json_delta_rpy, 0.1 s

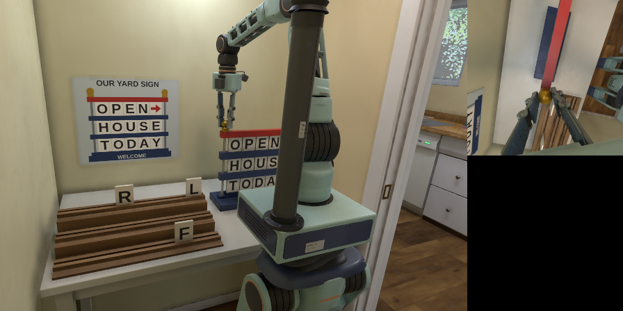R 485 55 348, -1 -1 -100, -88 -48 1, 30. Base. Camera -571 482 572, 87 -39 -30, -39 -92 6

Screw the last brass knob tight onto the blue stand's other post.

{"arm": {"rotation": {"roll": 0.0, "pitch": -0.1, "yaw": -11.3}, "grip": 0.00}}
